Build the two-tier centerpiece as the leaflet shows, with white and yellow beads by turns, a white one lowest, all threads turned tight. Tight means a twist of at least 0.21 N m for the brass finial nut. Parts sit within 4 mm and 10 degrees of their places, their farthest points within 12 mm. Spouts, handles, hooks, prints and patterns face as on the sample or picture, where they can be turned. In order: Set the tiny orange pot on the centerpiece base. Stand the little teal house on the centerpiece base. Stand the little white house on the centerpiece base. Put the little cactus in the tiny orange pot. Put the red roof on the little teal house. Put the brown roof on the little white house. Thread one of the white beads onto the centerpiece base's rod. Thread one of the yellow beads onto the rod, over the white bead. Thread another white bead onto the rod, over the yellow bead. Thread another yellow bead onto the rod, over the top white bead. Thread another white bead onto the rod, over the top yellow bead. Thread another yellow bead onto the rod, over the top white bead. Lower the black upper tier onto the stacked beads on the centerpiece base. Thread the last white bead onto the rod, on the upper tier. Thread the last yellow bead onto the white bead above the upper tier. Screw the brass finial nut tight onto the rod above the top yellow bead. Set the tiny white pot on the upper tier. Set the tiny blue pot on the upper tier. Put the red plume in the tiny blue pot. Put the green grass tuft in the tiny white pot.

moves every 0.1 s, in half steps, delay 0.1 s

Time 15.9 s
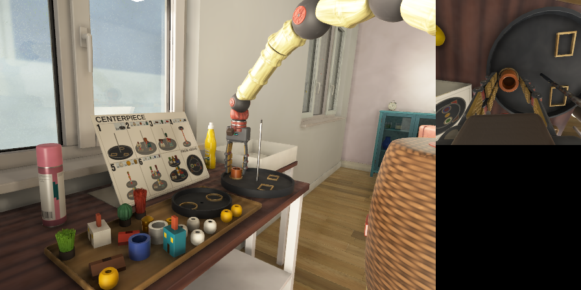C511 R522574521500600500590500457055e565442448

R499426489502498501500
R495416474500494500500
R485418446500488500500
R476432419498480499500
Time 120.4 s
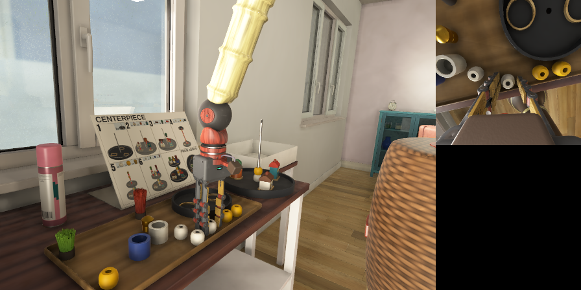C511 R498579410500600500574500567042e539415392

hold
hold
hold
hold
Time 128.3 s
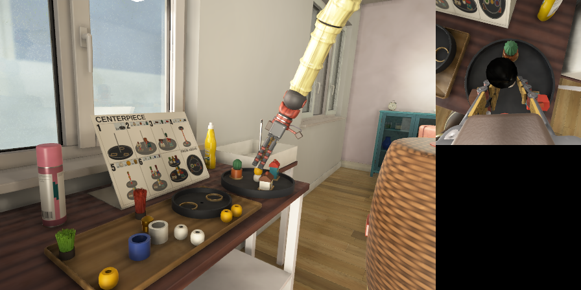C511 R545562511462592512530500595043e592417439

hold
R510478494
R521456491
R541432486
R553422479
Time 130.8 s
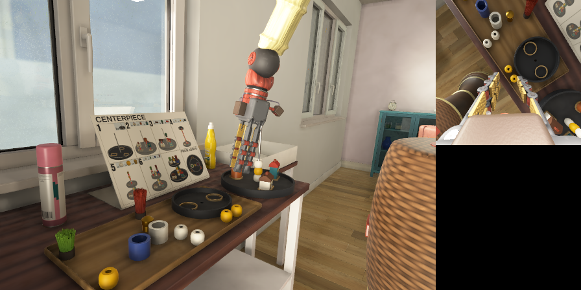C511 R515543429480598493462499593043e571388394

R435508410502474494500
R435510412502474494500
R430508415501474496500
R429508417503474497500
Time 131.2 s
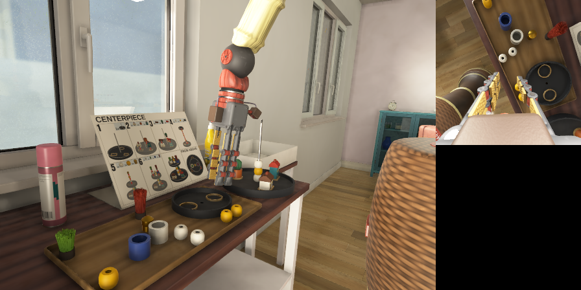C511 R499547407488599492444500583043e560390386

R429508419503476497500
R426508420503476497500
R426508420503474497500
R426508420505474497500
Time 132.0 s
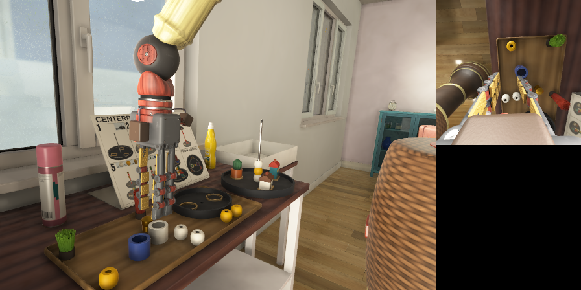C511 R467552372498600497418500557043e537403366

R444554439504480499500
R457566453504484501500
R478564473
R494548492
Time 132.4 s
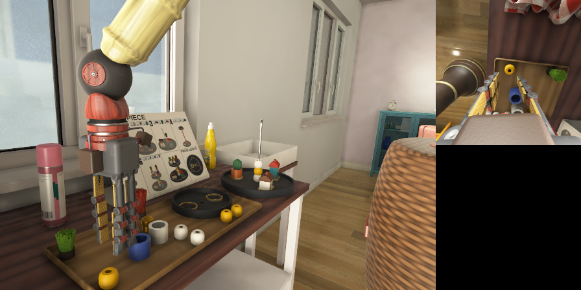C511 R454564359501600501410501544043e526417358

R503524503
hold
R504496501
hold
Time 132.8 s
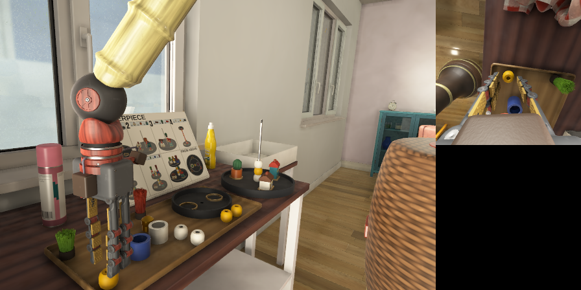C511 R452571358500600500410500543043e523422357

hold
hold
R503496503
R505496505
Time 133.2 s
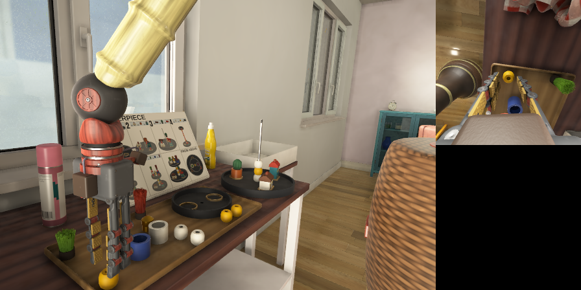C511 R452571358500600500410500543043e523422357

hold
hold
hold
R502506499
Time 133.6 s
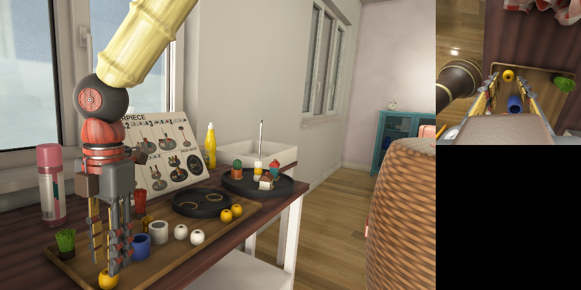C511 R453571358500600500410500543043e523422357

R501516498
R501526498
R500526500
R504524501
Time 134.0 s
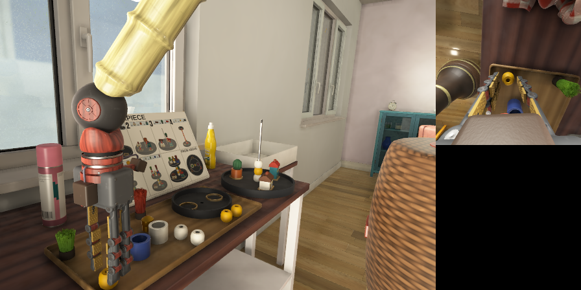C511 R452575358500600500410500543043e522425357

R504518501
R504508499
hold
hold
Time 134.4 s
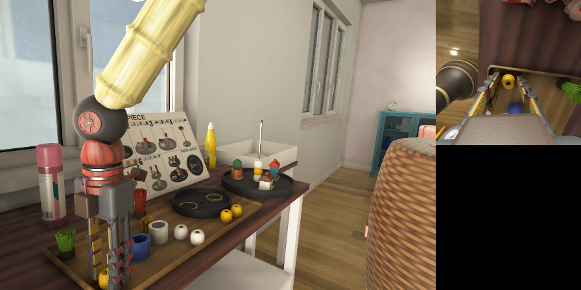C511 R452579358500600500410500543043e520428357

R502496501500498500486
hold
hold
hold
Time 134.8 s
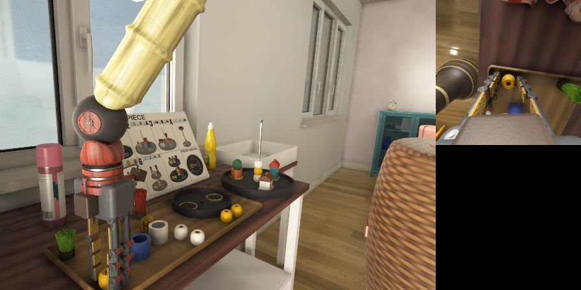C511 R452579358500600500409500542042e520429357

hold
hold
hold
hold
R502476501
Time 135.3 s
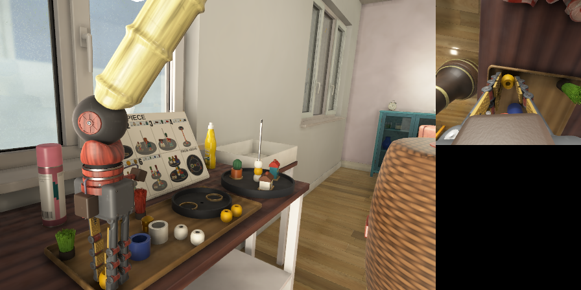C511 R452579358500600500409500542031e520429357

R503452503500502500500
R509422513500504500500
R519408528500506500500
R528408549500512500500
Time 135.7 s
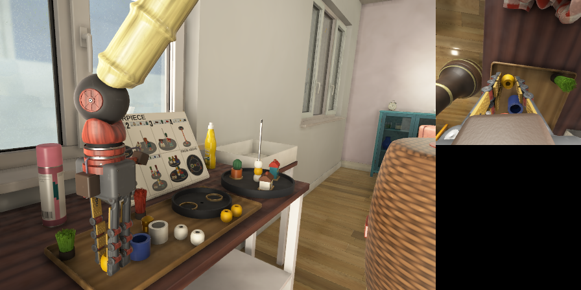C511 R453568360500600500410500544031e523422358

R540420569500518500500
R546434583500522500500
R549442588500524500500
R552448591501524498500
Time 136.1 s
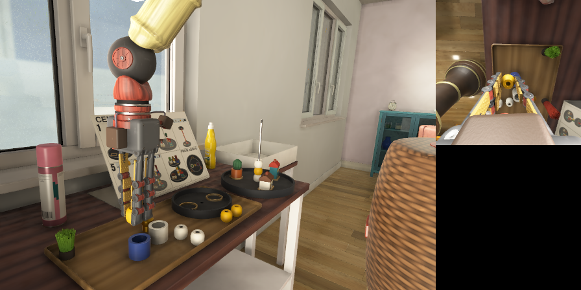C511 R462553374499600500417499556031e533407365

R554452593501524498500
R553456595501526498500
R555456596501526498500
R555456596501524498500
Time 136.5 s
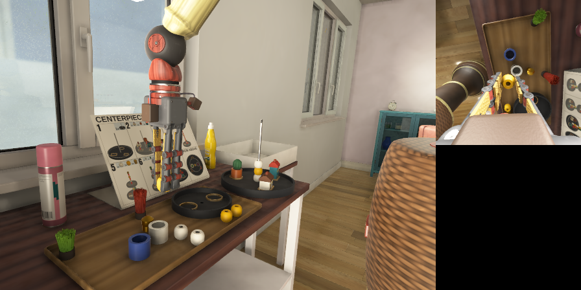C511 R473543394499600500429500570031e542398374

R553456595501524498500
R553458595502524499500
R553456595502526499500
R556456594500526500500
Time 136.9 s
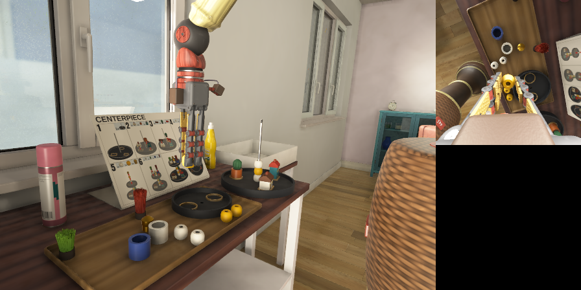C511 R484535413500600500442500581031e552392383

R553456595500524500500
R553456595502524499500
R553456595502524499500
R553456595501526498500
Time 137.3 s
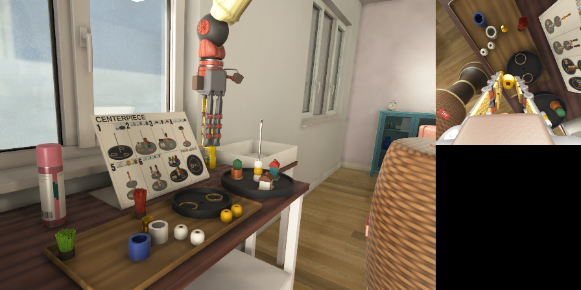C511 R494527431499600500456500590031e561387390

R553458595501526498500
R553456595502524499500
R553456595502524499500
R553456595502524501500
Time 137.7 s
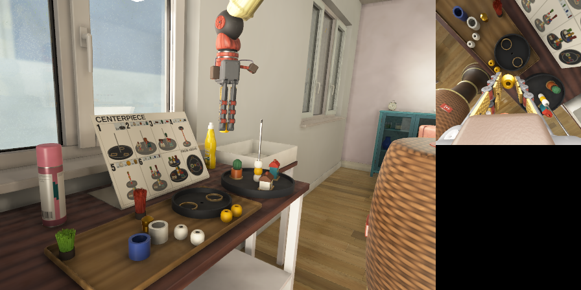C511 R506517453500600500475500597031e569384397

R554456593500524500500
R554456593501526498500
R554458593501526498500
R552458593502524499500
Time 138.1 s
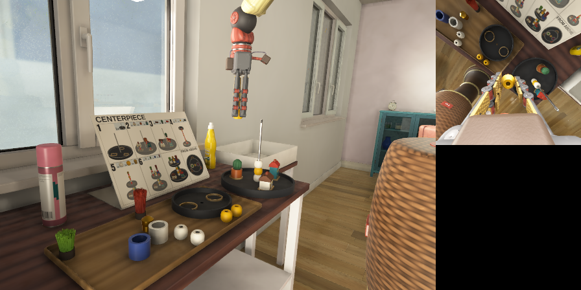C511 R518509473500600499494501600031e575383404

R552456593502524499500
R552456591502524499500
R554460591502526501500
R554470593500526500500
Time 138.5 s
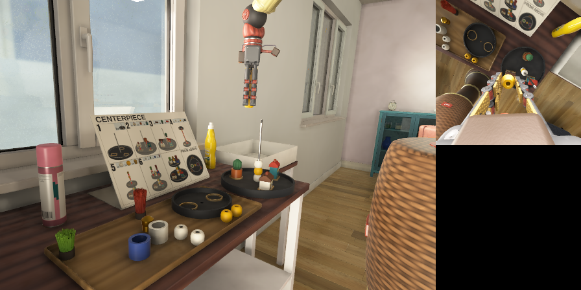C511 R529500493500600500511500599031e580384412

R554482593501524498500
R543510578502520499500
R533534556502516501500
R517546527502510501500
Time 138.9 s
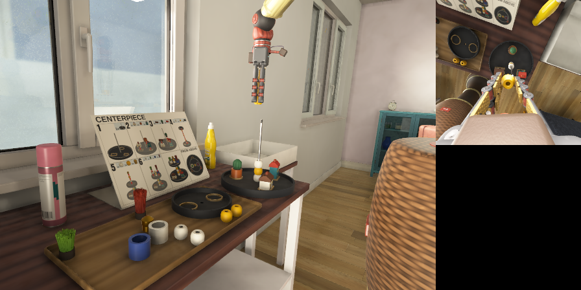C511 R539498510500600499526501596031e583390423

R507542506
R501526496
hold
hold
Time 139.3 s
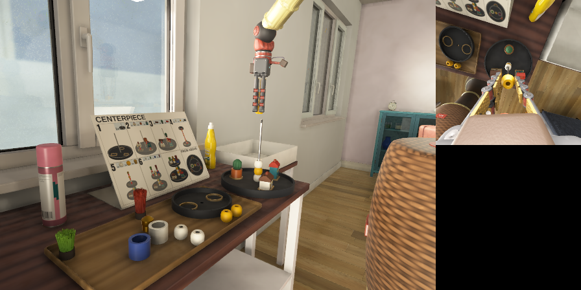C511 R541508514500600500531500595031e583394427

hold
hold
hold
R500496494
hold
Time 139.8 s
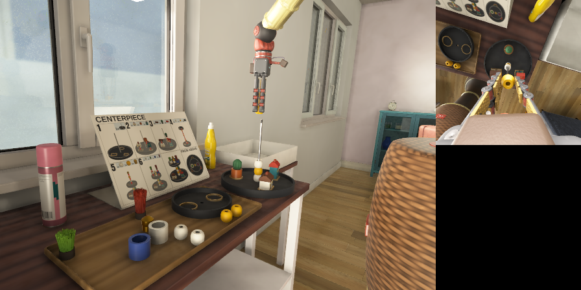C511 R541508514500600500531500595031e583394427

R500494494
hold
hold
R501498496
R505502495
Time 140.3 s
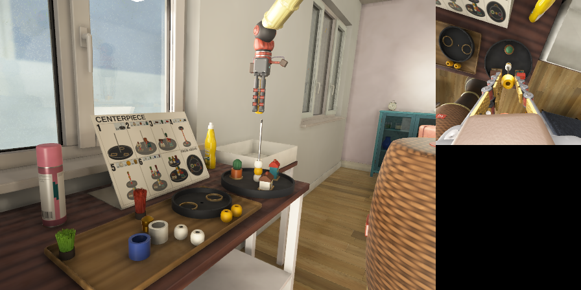C511 R541507513500600500531500595031e583394427

R513512491
R517518490
R515520492
R510520494
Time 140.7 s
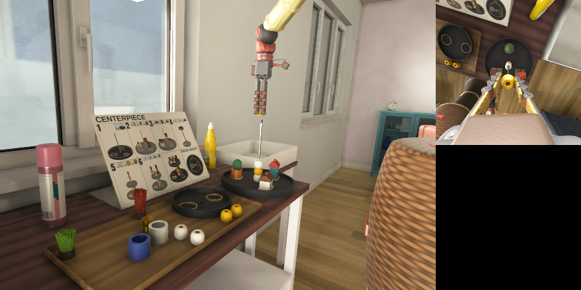C511 R543510513500600500531500595031e584394427

R503524495
R501532496501500502500
R503544497505500512500
R505554495506500522500
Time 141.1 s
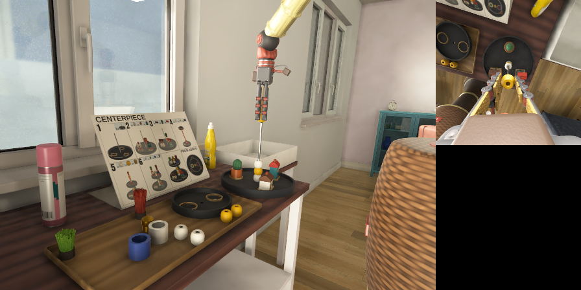C511 R544515512499600500531500595031e584396428

R505558495509500529500
R505562495512500534500
R505564495511500536500
R507564498512500532500
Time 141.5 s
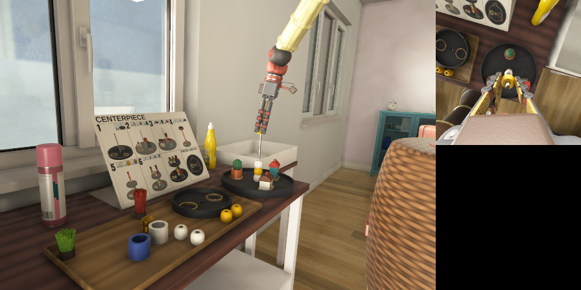C511 R544530512480598506530500595032e589398430

R507566498510502525500
R505568497506502516500
R503568497
R501560496
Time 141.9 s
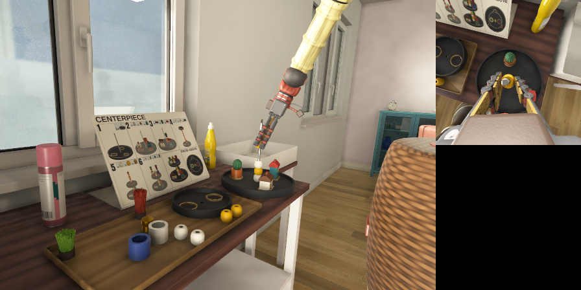C511 R545544512462592512531500595032e593405433

R501542496
R501522496502500501500
R501506496
R501500496
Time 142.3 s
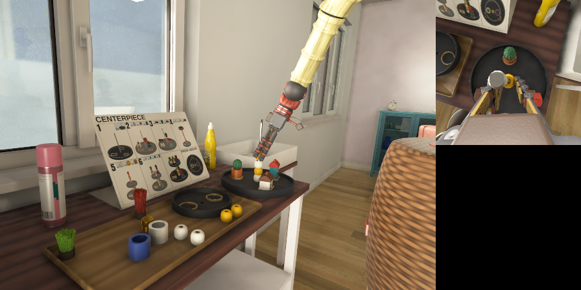C511 R545554512462592512531500595032e593412436

hold
hold
R501496498500500500511
hold
hold
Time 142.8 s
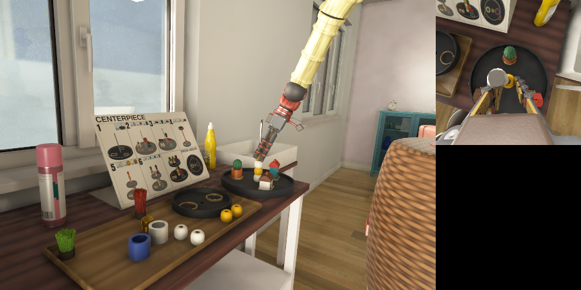C511 R545555512462592512531500595032e593412437

hold
R501496496
hold
hold
hold
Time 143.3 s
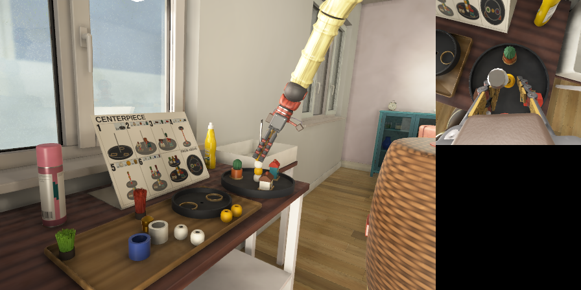C511 R545555512462592512531500595043e593412437

R510476494
R519454493
R530426489
R538410483
